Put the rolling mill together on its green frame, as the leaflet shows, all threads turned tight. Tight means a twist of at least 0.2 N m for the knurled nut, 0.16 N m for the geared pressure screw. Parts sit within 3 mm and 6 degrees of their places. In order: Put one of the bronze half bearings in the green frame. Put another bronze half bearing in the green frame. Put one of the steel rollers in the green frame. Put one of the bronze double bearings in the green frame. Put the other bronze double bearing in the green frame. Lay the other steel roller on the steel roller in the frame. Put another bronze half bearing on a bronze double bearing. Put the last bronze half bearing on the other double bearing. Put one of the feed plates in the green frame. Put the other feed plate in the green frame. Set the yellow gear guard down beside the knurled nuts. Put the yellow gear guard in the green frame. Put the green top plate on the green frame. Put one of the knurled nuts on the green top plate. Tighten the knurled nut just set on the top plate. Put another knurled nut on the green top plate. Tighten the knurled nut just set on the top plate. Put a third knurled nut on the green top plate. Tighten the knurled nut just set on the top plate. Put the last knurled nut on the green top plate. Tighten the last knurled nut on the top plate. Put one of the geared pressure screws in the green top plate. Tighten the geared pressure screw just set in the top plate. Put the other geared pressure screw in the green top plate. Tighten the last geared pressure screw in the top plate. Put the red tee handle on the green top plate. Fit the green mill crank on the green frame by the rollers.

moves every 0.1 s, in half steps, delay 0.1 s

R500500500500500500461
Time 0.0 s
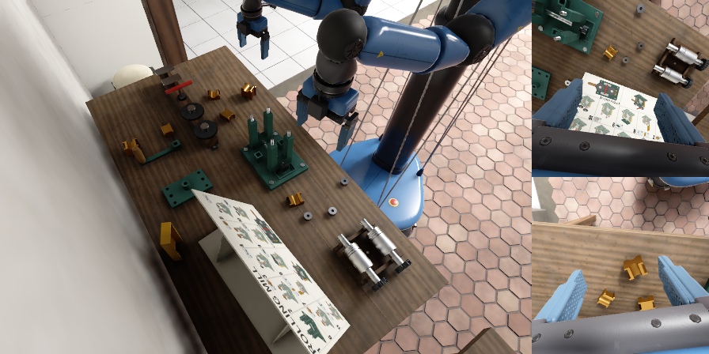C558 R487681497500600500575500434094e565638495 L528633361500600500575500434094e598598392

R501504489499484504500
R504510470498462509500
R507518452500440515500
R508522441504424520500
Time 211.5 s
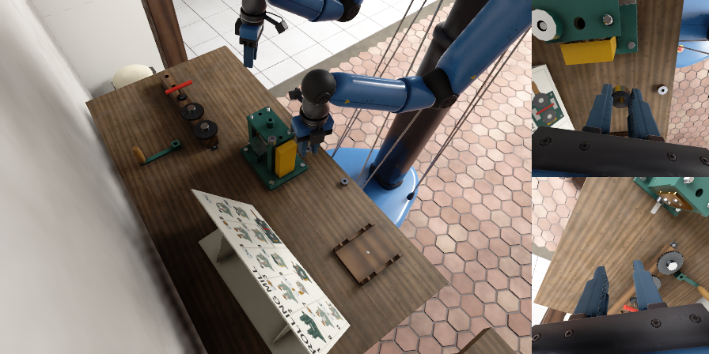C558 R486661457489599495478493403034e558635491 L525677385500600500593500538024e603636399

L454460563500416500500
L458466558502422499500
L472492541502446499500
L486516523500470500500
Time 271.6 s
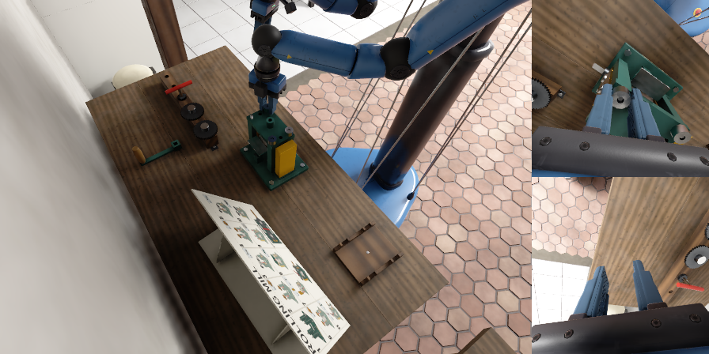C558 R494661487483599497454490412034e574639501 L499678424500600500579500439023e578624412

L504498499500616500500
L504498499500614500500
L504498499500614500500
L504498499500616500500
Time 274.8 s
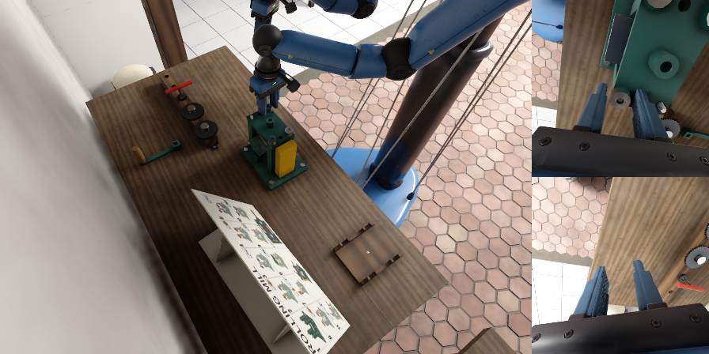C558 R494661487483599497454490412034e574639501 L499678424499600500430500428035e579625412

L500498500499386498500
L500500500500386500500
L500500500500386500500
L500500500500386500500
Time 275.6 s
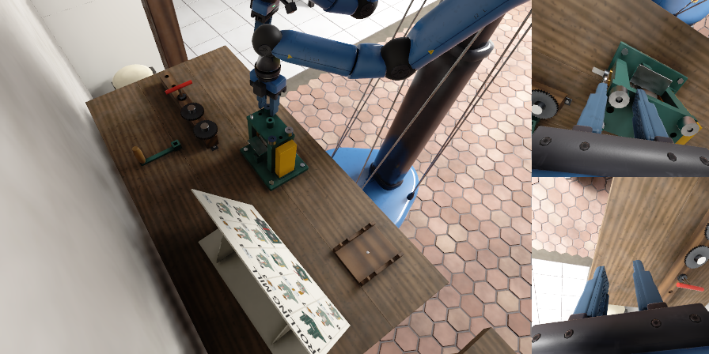C558 R494661487483599497454490412034e574639501 L499678423500600500583500444035e578624412

L501498502500384500500
L500500500500386500500
L500500500500386500500
L500498500500386500500
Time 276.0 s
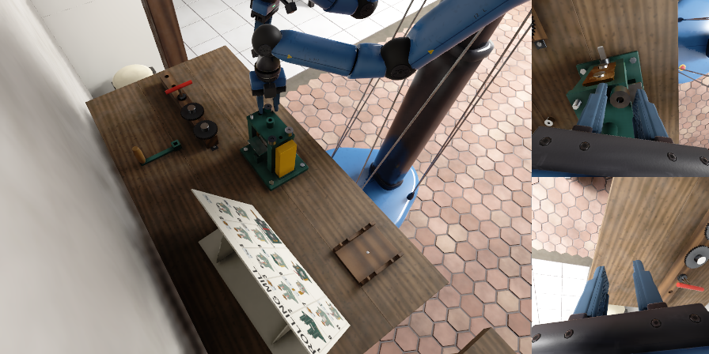C558 R494661487483599497454490412034e574639501 L499678424500600500596500527035e578624412

L500498500500394500465
L500500500500434500500
hold
L502500499500496500500
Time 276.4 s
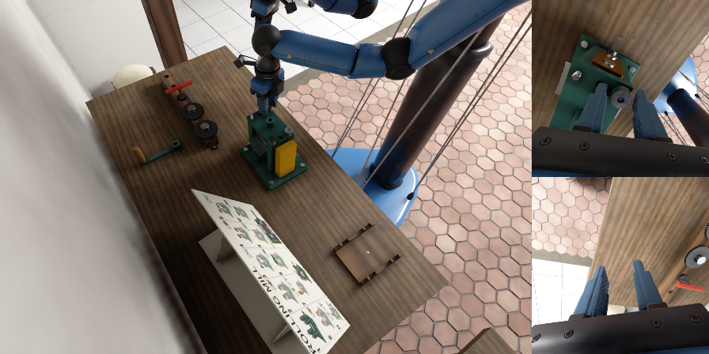C558 R494661487483599497454490412034e574639501 L499678424500600500562500578035e578624412

hold
hold
L499500498500510500500
L499500498500550500500
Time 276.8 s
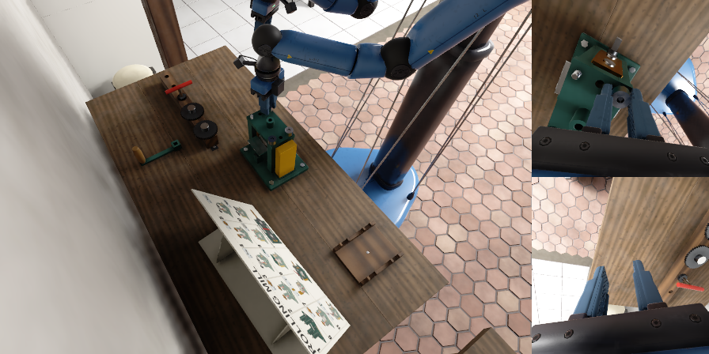C558 R494661487483599497454490412034e574639501 L499678424500600500563500578023e578624412

L500500500501592502500
L500500500501610502500
L502500499500614500500
L502500499500614500500
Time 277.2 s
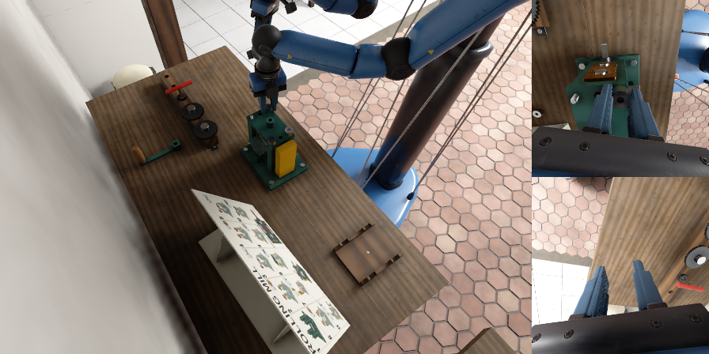C558 R494661487483599497454490412034e574639501 L499678424500600500598500521023e578624412

L502500499500614500500
L502500499501616502500
L502500499501616502500
L502500499500614500500
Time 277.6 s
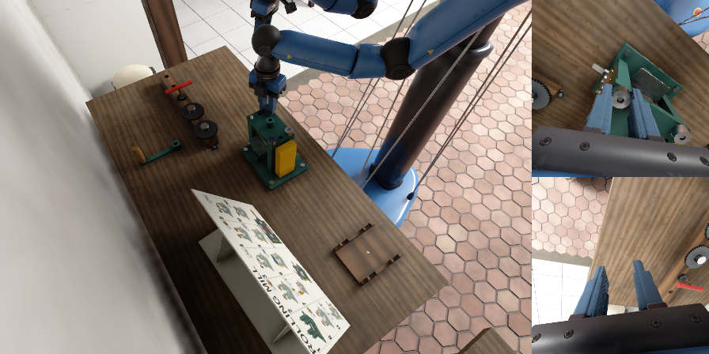C558 R494661487483599497454490412034e574639501 L499678424500600500579500439023e578624412

L502500499500614500500
L504500499500614500500
L504500499500616500500
L503500497500614500500
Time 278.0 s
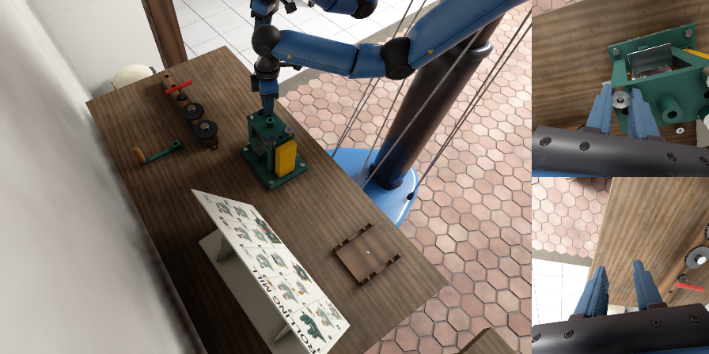C558 R494661487483599497454490412034e574640501 L499678424500600500504500400023e578624412

L503500497500614500500
L503500497500614500500
L503500497500614500500
L503500497500614500500
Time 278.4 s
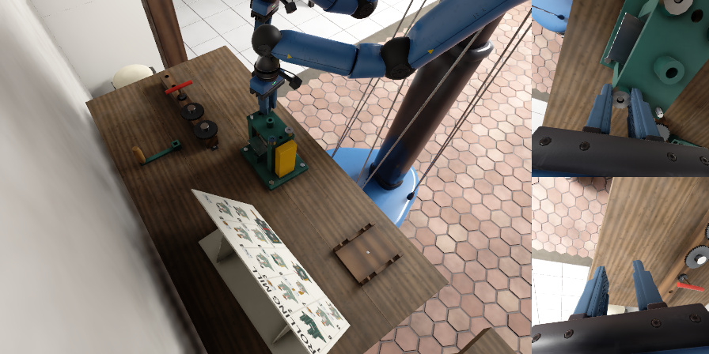C558 R494661487483599497454489412034e574639501 L499678424500600500426500433023e578624412

L503500497500614500500
L503500497500614500500
L501500498501612502500
L501500496501602502500
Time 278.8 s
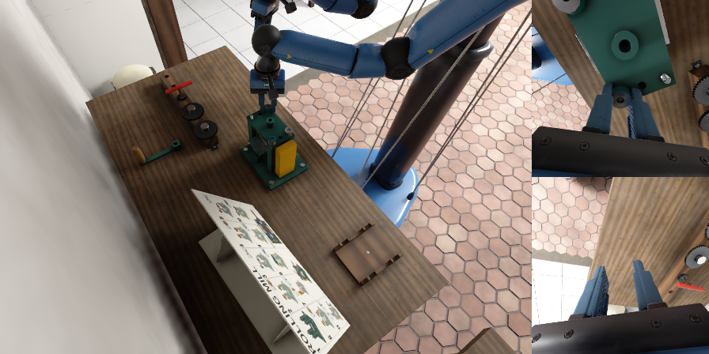C558 R494661487483599497454489412034e574639501 L499678424500600500401500513023e578624412

L501500496500588500500
L501500496500574500500
L502500499500560500500
L504500499500534500500
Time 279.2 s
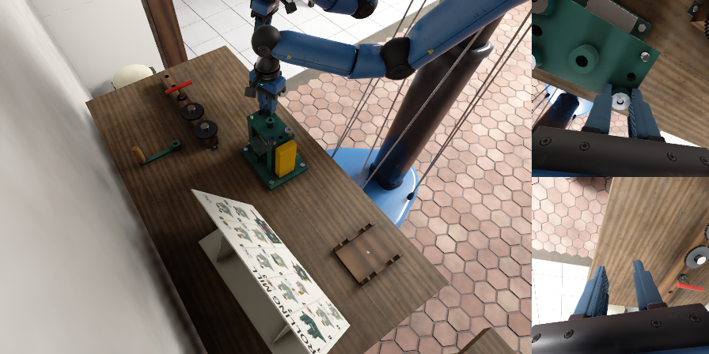C558 R494661487483599497454490412034e574639501 L499678423500600500427500568024e578624412

hold
hold
hold
L504500499500530500500
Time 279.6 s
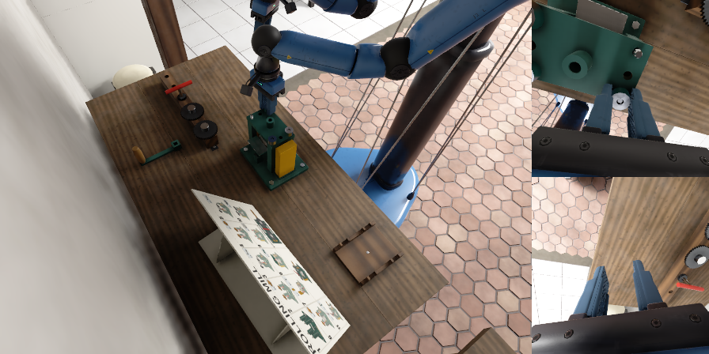C558 R494661487483599497454490412034e574639501 L499678423500600500434500575023e578624412

L504500499500554500500
L504500499500540500500
hold
hold
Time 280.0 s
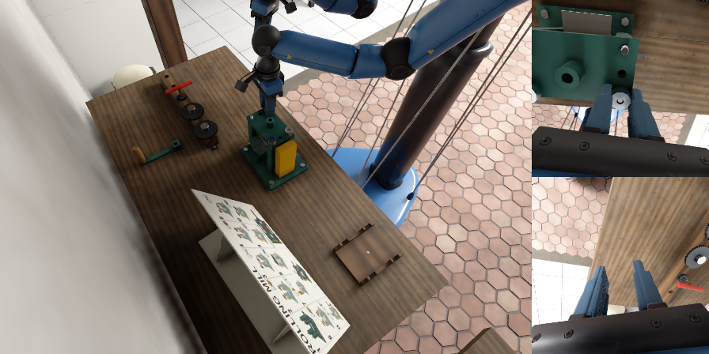C558 R494661487483599497454490412034e574639501 L499678424500600500455500589024e578624412

L502500499500500500500
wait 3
L502500499500500500510
L502500499500500500509
hold
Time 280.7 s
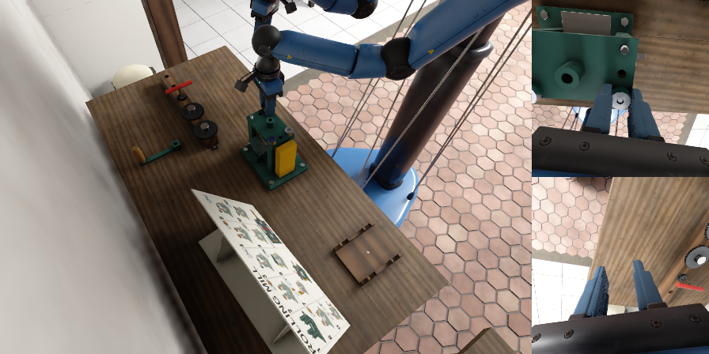C558 R494661487483599497454490412034e574639501 L499678424500600500455500589026e578624412

hold
L500496500
L500478500500502500500
L501456498500500500513
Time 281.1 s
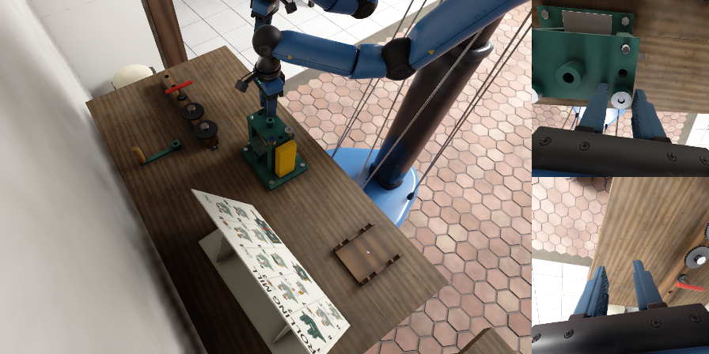C558 R494661487483599497454490412034e574639501 L499678423500600500455500589033e578624412

L502446487500482500500
L503450474500462500500
L506466463499442498500
L508484456499428498500
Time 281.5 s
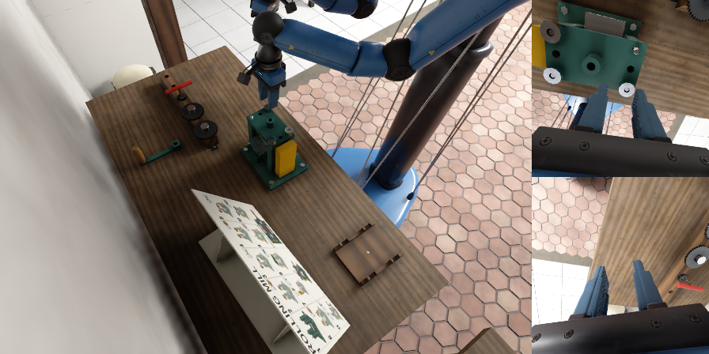C558 R494661487483599497454489412034e574639501 L500667420499600500438499579041e578624411

L507494452500426500500
L506494457500432500500
L505494465500444500500
L505496474499458498500
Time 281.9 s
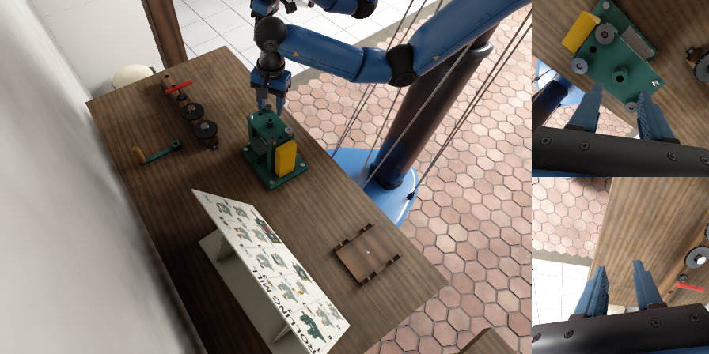C558 R494661487483599497454490412034e574639501 L501665410500600500407499536046e579625407

L504498486499476498500
hold
L500500500
hold
hold
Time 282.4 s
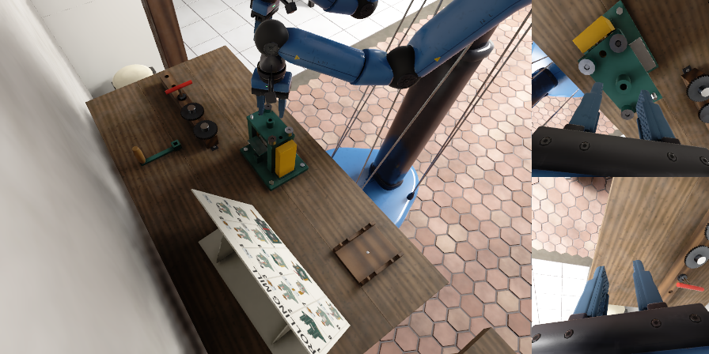C558 R494661487483599497454490412034e574639501 L502665407500600500402500522046e579625406

B502500500
B507500500
B512501500
B517501500
B522501500
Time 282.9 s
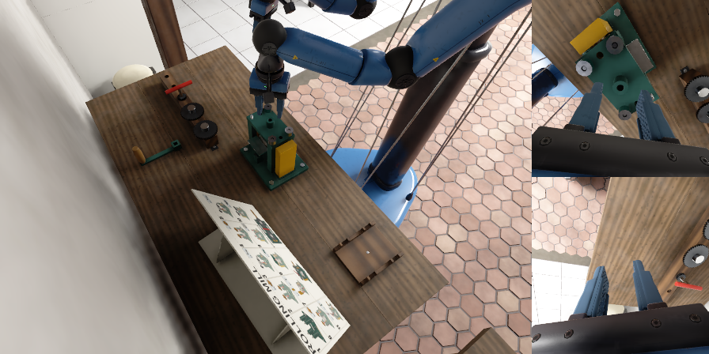C558 R492661486483598497454489412034e572639500 L500664406500600500402500522046e577625404

B527501501
B530501501
B532501500
B534502500
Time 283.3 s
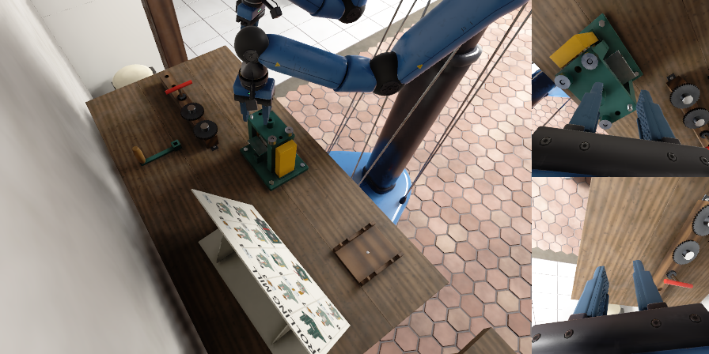C558 R481661481483598497454489412034e561639494 L489665401500600500402500522046e567625399

B534502500
B534502500
B533502501
B531501501
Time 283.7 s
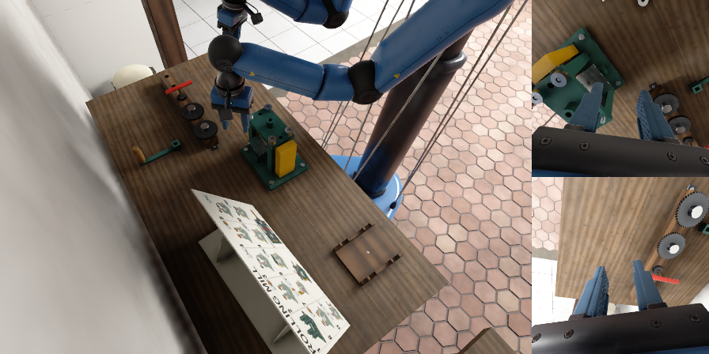C558 R468661474483599497454490412034e548639487 L476665394500600500402500522046e554625392

B527501500
B524501500
B520501500
B515501500
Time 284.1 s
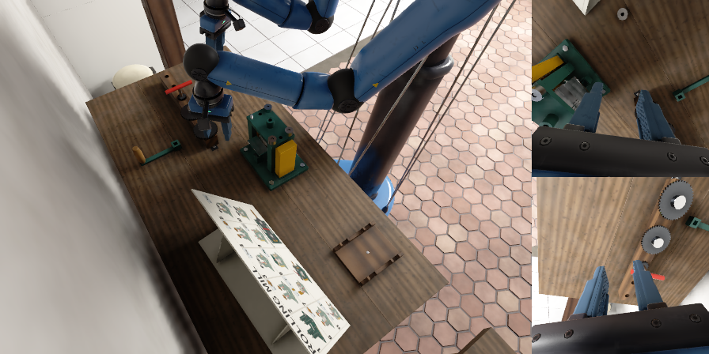C558 R457661468483599497454490412034e537639481 L465665388500600500402500522046e543625386

B509501500
B504500500
hold
hold
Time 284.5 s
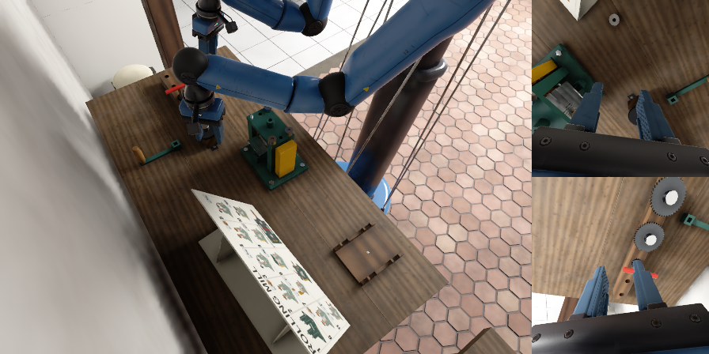C558 R452661465483599497454490412034e533639479 L461665385501600500402500522046e539625384

hold
hold
hold
L501526483500476500500
